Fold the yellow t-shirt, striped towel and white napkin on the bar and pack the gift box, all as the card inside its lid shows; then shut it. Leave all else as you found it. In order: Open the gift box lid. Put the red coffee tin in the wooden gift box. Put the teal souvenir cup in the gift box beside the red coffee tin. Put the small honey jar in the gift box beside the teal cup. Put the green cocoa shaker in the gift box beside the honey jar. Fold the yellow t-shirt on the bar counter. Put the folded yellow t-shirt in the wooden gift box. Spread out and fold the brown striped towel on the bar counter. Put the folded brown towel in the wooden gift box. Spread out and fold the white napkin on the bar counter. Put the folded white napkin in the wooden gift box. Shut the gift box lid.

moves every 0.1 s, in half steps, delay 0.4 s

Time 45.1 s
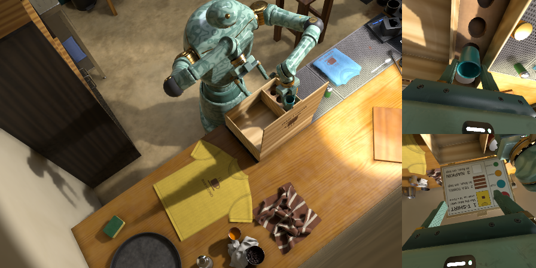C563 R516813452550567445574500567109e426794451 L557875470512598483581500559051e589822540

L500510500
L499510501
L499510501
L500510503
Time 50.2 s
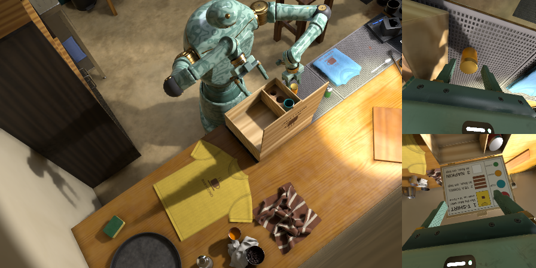C563 R516813452550567445574500567109e426794451 L569895503512598483581500559059e604834570

hold
L500498500500500500495
hold
L499500501500500500495
L499500501
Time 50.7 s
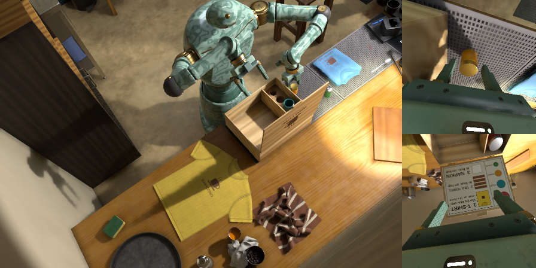C563 R516813452550567445574500567109e426794451 L569896503512598483581500559054e604834570

L499500501500500500495
hold
L500498500500500500495
hold
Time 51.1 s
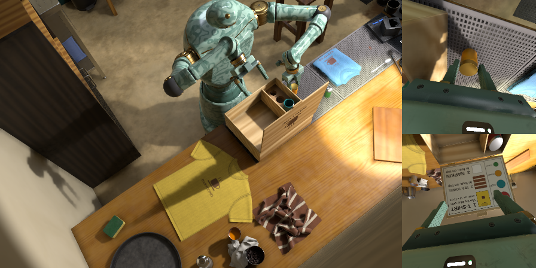C563 R516813452550567445574500567109e426794451 L569896503512598483581500559044e604834570

hold
hold
hold
hold
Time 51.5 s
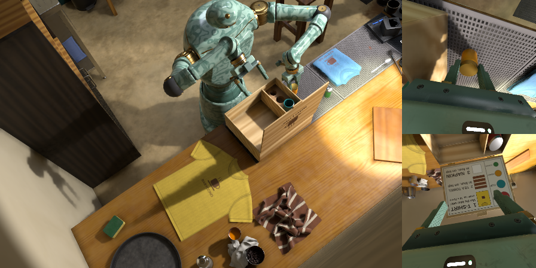C563 R516813452550567445574500567109e426794451 L569896503512598484581500559039e604834570

L499482501
L499460501
L499436501499500499500
L499420501
L499412501
L499410501
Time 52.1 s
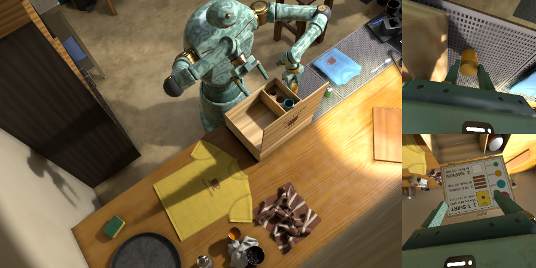C563 R516813452550567445574500567109e426794451 L569894503512598483581500559039e604834570

L494412497
L486420492
L472436477
L456456462
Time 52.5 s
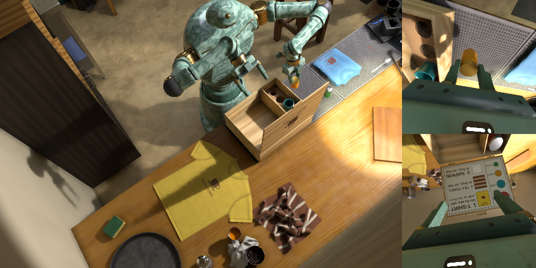C563 R516813452550567445574500567109e426794451 L568877503513598483581500559039e604826571

L445476448
L438492444
L436500442
L439506445
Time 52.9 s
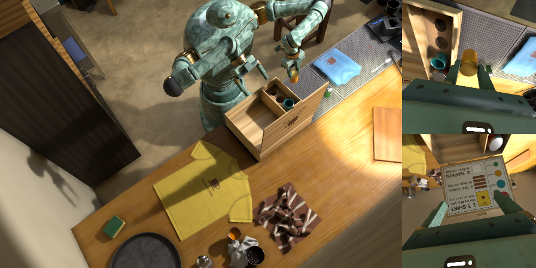C563 R516813452550567445574500567109e426794451 L565863500513598483581500559039e601816568

L457534461
L476562479
L493566493
L499548499e507538493
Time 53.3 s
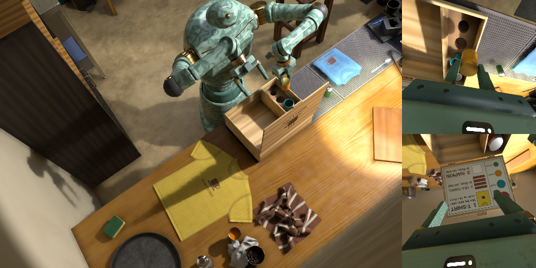C563 R516813452550567445574500567109e426794451 L552861488513598483581499559039e594813553

L499524501
L499508501
hold
hold
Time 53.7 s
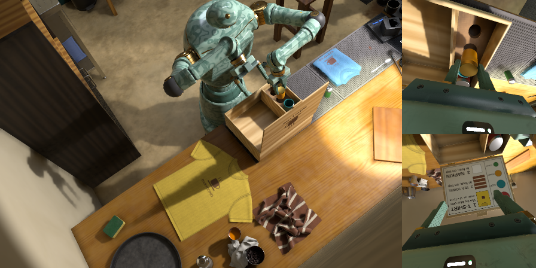C563 R517813452550567445574500567109e426794451 L548872483513598483581500559039e591818544

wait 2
L501500501
L501506501
L501510501
L500510500500502500500
L500510500
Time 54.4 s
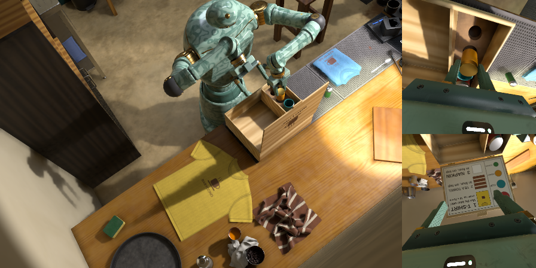C563 R516813452550567445574500567109e426794451 L548875483513598483581500559039e591821544

L500510500
L499510501
L499510501
L499510501
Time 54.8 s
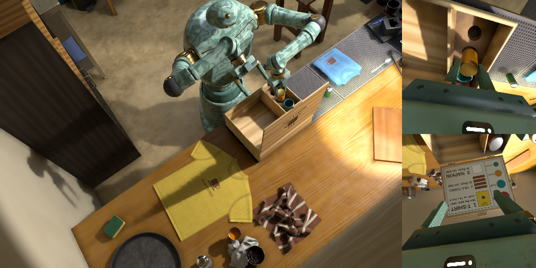C563 R516813452550567445574500567109e426794451 L548877483512598483581500559039e592822544

L499510501
L499510501
L500510500
L500510500
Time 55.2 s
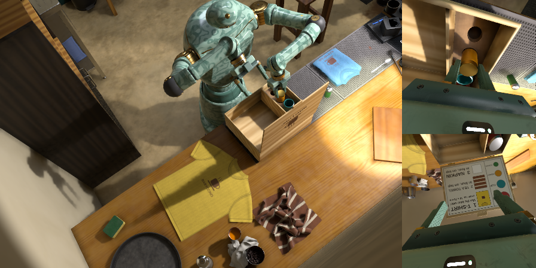C563 R516813452550567445574500567109e426794451 L548879483512598483581500558039e592823544

L500510500
L499510501
L499510501
L500510503
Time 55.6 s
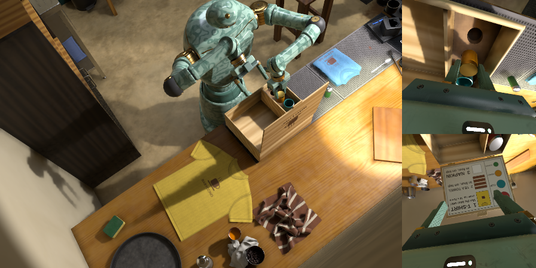C563 R516813452550567445574500567109e426794451 L548882483512598483581500558039e592825543

L501510501
L500510500
L499498501
hold
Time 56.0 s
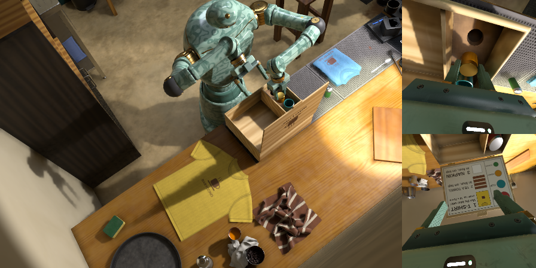C563 R516813452550567445574500567109e426794451 L548884483512598483581500558039e592826543

hold
hold
hold
hold
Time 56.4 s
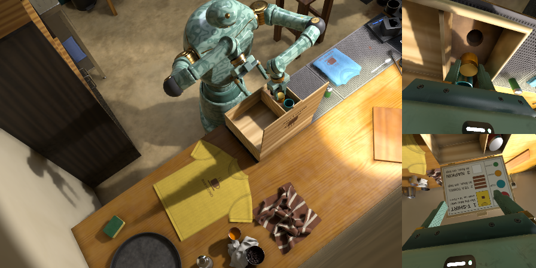C563 R516813452550567445574500567109e426794451 L548885483513598483581500558039e592827543

L500498500500500500510
L500498500500500500509
hold
hold
hold
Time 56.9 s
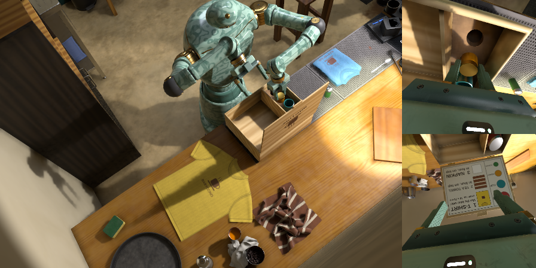C563 R516813452550567445574500567109e426794451 L548885483512598483581500558039e592827543

hold
L499484501
L500464503499498501504
L507444507
L516434513501500501503
L534444514
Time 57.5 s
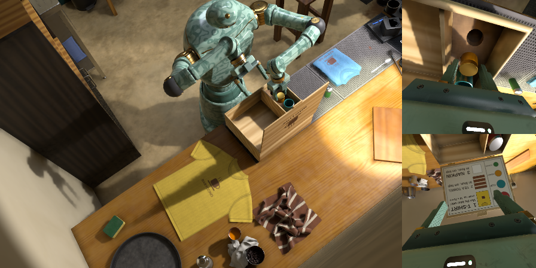C563 R516813452550567445574500567109e426794451 L548885483512598483581500558048e592827543

L555466515
L571486514
L579496511
L581502510
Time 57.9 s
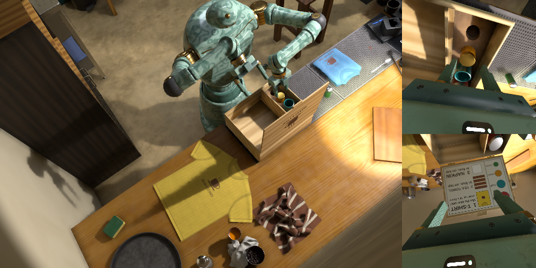C563 R516813452550567445574500567109e426794451 L550875484512598483581501559055e593821546

L581502510
L581502512
L582502511
L579502511
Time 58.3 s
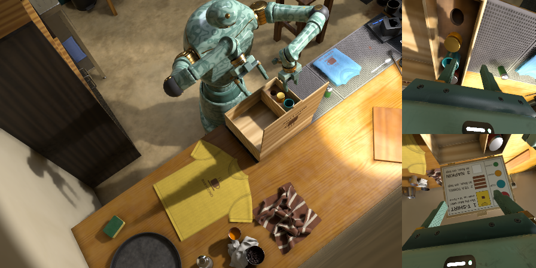C563 R516813452550567445574500567109e426794451 L563870487511598483581501559055e598819556

L581502510
L581500510
L581500510
L579502511
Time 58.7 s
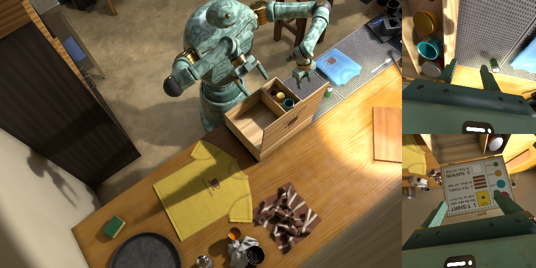C563 R516813452550567445574500567109e426794451 L580871490511598483581501559055e601820565

L578504510
L569512510
L555526507
L531548503
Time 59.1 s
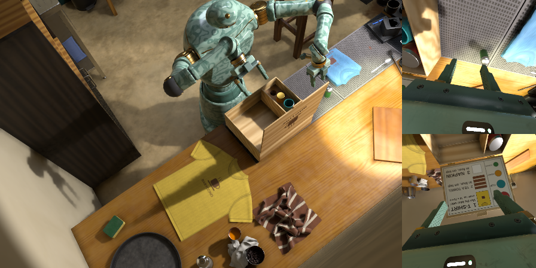C563 R516813452550567445574500567109e426794451 L597872492511598483581501559055e603821572

L511570500
L500580500
L499578501
L499562501
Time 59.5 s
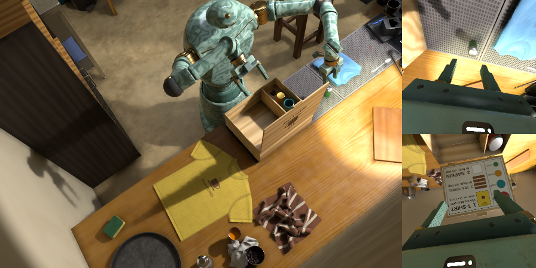C563 R516813452550567445574500567109e426794451 L612875494511598483581501559055e604824575

L499544501
L497524500
hold
hold
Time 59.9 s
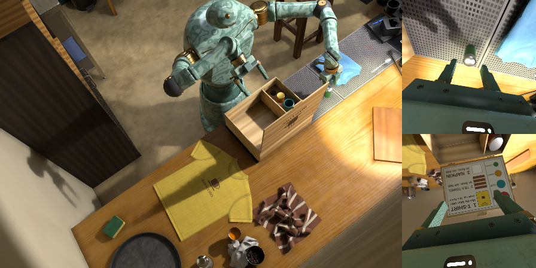C563 R516813452550567445574500567109e426794451 L613890494511598484581500559055e605831575

hold
L499498501500500500495
hold
L499498501500500500495
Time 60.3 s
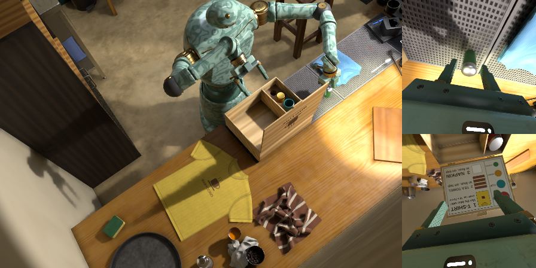C563 R516813452550567445574500567109e426794451 L613897494512598483581500559055e605834575

hold
L500498500500500500495
hold
L500500500500500500495
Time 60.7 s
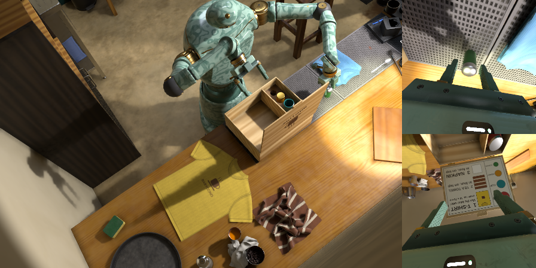C563 R516813452550567445574500567109e426794451 L613897494512598483581500559045e605834575

hold
L499498501499500499495
L499498501
L499498501500500500495
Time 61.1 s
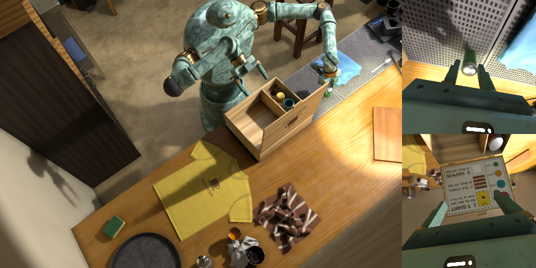C563 R516813452550567445574500567109e426794451 L613896494512598483581500559035e605834575

hold
hold
hold
hold
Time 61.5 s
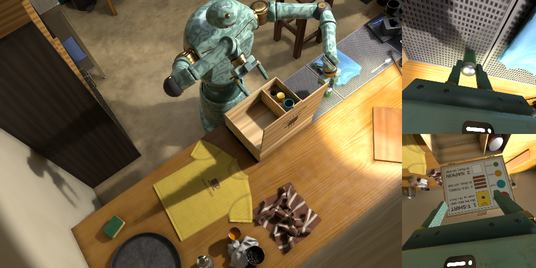C563 R516813452550567445574500567109e426794451 L613897494512598483581500559031e605834575

hold
L500480500
L501458501
L499430501
L499414501
L499406501
L499406501
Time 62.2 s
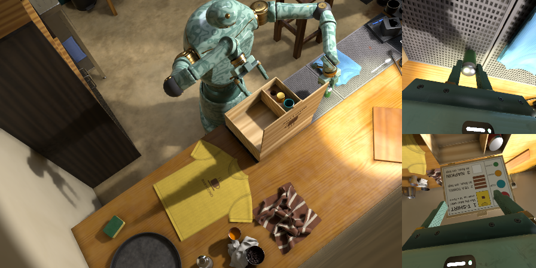C563 R516813452550567445574500567109e426794451 L613895494512598483581500559031e605833575

L489410500
L476416502
L449440503500500497500
L426468503
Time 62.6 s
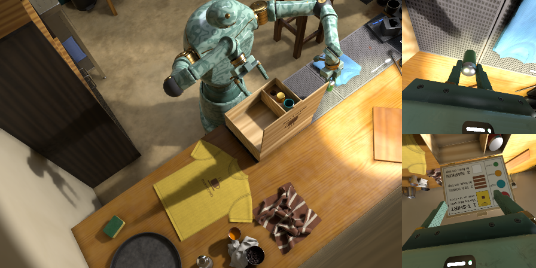C563 R516813452550567445574500567109e426794451 L613879494512598483581501559031e605826575

L414488502
L409496500e497498483
L405500502e497500480
L407502503e494496475
